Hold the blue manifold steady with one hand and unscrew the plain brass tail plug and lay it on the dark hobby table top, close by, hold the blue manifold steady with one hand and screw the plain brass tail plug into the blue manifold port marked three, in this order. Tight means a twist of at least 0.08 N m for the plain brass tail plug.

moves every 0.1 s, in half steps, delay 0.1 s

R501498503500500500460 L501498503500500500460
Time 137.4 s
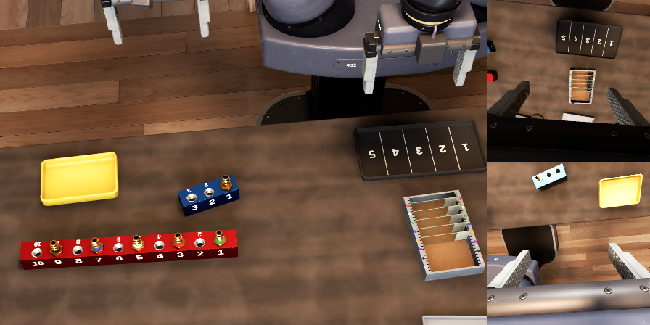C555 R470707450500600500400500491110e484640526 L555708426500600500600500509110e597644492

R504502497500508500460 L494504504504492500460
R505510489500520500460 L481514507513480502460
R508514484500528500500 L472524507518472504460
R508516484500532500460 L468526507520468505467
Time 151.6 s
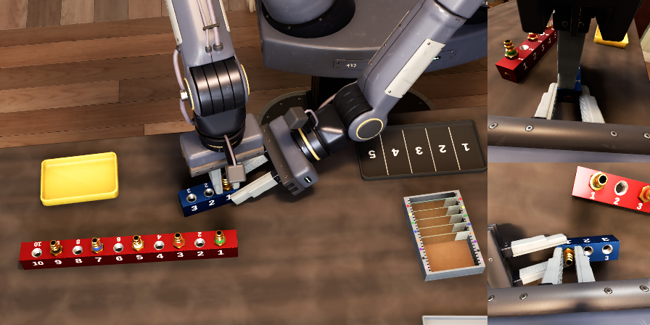C555 R490759420500600499410500456016e471655481 L491764422415541468465500594030e582676461

R501498503500384500500e474518499
R501498503500384500500
R501498503500382500500
R501498503500382500500
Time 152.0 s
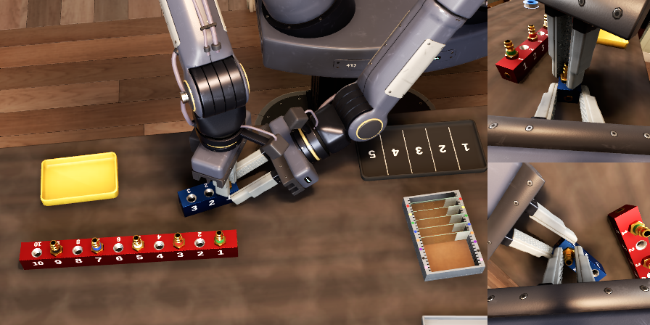C555 R490759420501600500472500404016e466657482 L491764422415541468465500594030e582676461

R501498503500380500500
R502498501500380500500
R502498501500388500510e475524497
R502498501500426500509 L503498504
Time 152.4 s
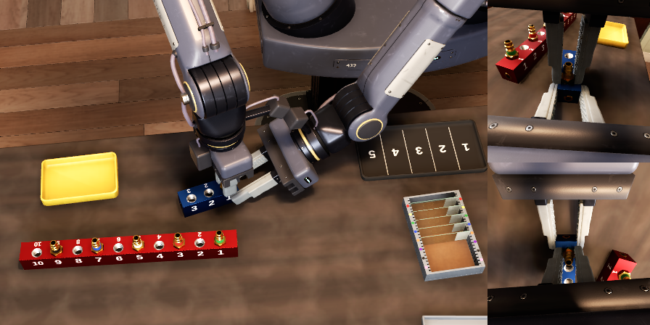C555 R490759421500600500552500415016e462660482 L491764422415541468465500594030e582676461

R501498503500470500500
hold
R503498504500508500500
R502498501500546500500
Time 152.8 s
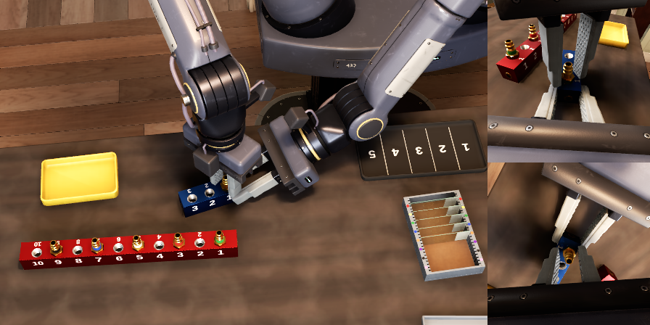C555 R490759420500600500577500436025e460662482 L491764422415541468465500594030e582676461

R502498501500590500500
R502498501500614500500
R501498503500618500500
R501498503500620500500
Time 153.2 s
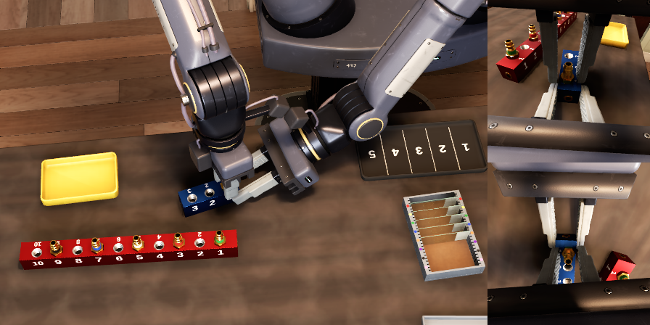C555 R490759420500600500536500407025e463660482 L491764422415541468465500594030e582676461

R502498501499620502500
R504498502499620502500e517490497
R504498502500620500500
R501498503500618500500
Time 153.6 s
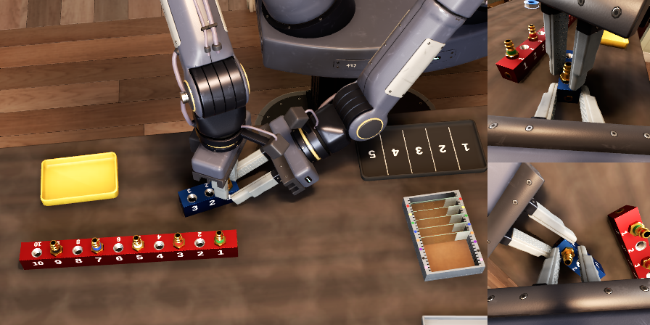C555 R490759420500600500454500411025e468657482 L491764422415541468465500594030e582676461

R501496503500618500500
R501498503500618500500
R501498503500618500500
R502498501500618500500
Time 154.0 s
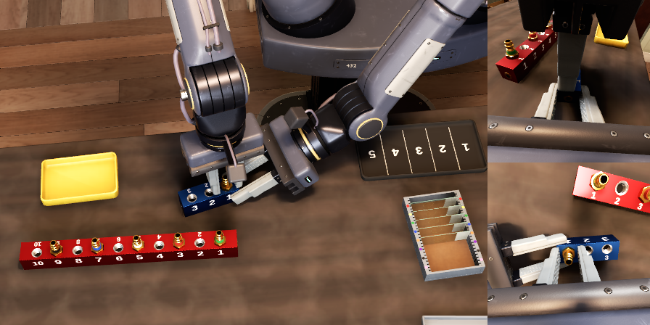C555 R490759421500600500403500474025e472654481 L491764422415541468465500594030e582676461

R502498501500620500500
R500498500500618500500
R501498503500618500500e515494496
R501498503500616500500
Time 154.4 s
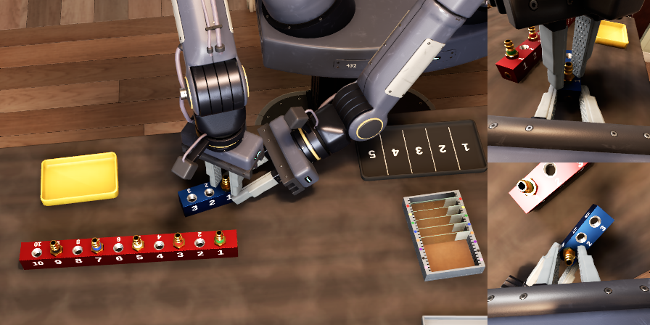C555 R490759420500600500417500555025e477652481 L491764422415541468465500594030e582676461

R501498503500618500500
R502498501499618502500
R502498501499610502475
R503498504500572500500
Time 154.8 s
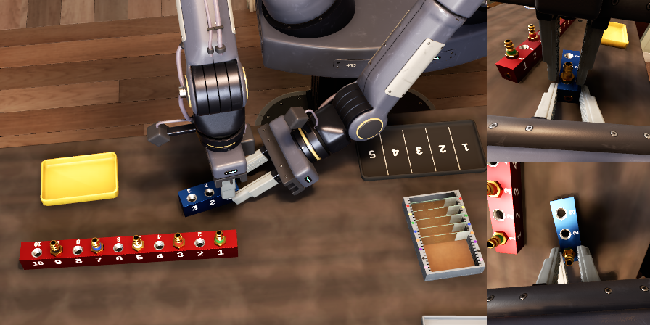C555 R490759420500600500485500599025e480650480 L491764422415541468465500594030e582676461

R501498503500530500500
hold
hold
hold
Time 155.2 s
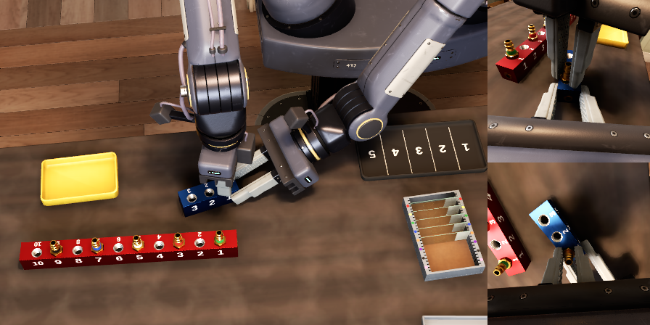C555 R490759421500600500517500599016e482650480 L491764422415541468465500594030e582676461

hold
R502498501500454500500
R502498501500406500500
R502498501500382500500e472510502
R502498501500384500500
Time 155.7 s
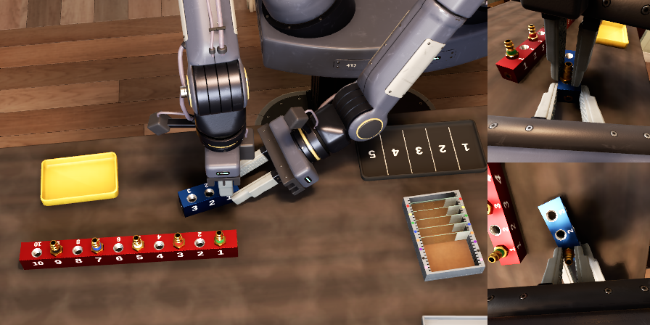C555 R490759421500600500496500600016e481650480 L491764422415541468465500594030e582676461

R502498501500380500500
R502498501500380500500
R502498501500382500500
R502498501500384500500
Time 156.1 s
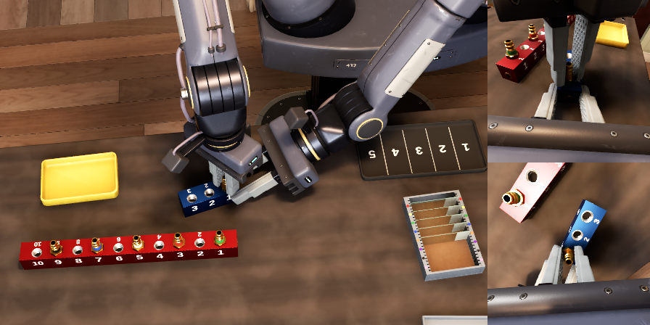C555 R490759420500600500417500555016e476652481 L491764422415541468465500594030e582676461

R502498501500382500500
R502498501501380498500e473516501
R501498503501382498500
R501498503500382500500
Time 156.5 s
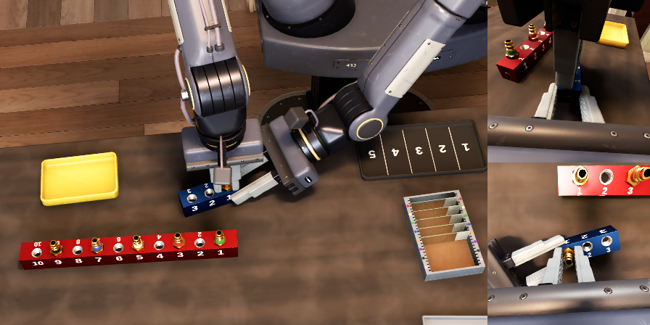C555 R490759420500600500403500476016e472654481 L491764422415541468465500594030e582676461

R502498501498382499500
R502498501500382500500
R502498501500382500500
R502498501500380500500e473520501
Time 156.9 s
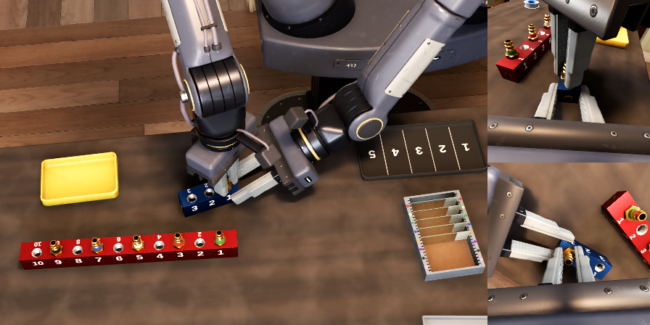C555 R490759421500600500443500418016e468657481 L491764422415541468465500594030e582676461

R502498501500382500500
R502498501500380500500
R502498501501382498500
R501498503501390498510
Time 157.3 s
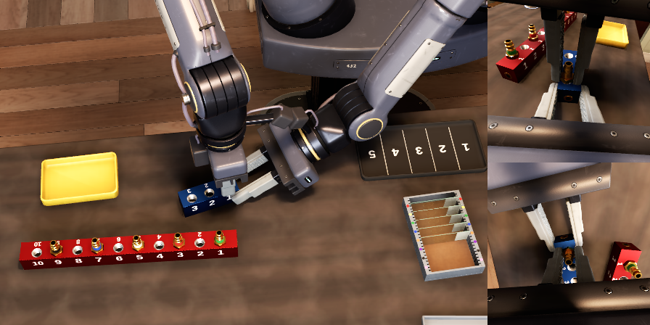C555 R490759420500600501535501406016e463660482 L491764422415541468465500594030e582676461

R501498503498430499509
R502498501498472499500
hold
R501498503500508500500
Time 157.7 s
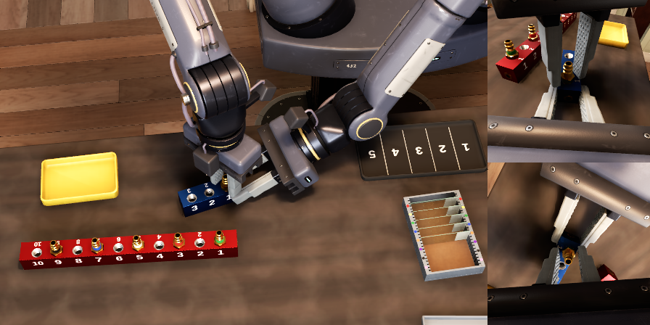C555 R490759420500600500577500436026e460662482 L491764422415541468465500594030e582676461

R501498503500546500500
R501498503500588500500e512490497
R504498502500614500500
R501498503502620501500
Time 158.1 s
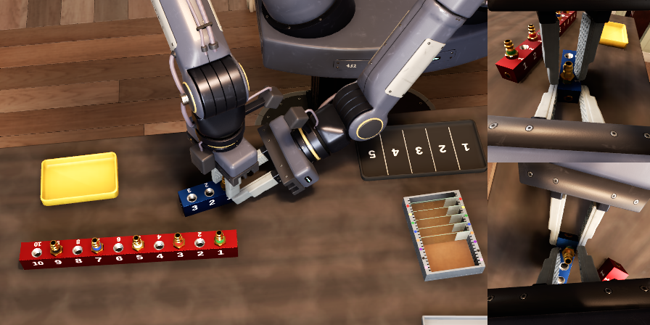C555 R490759420501600500555500416025e462661482 L491764422415541468465500594030e582676461

R503498504502618501500
R502496501499620502500
R502496501499620502500
R502498501500618500500e514490498
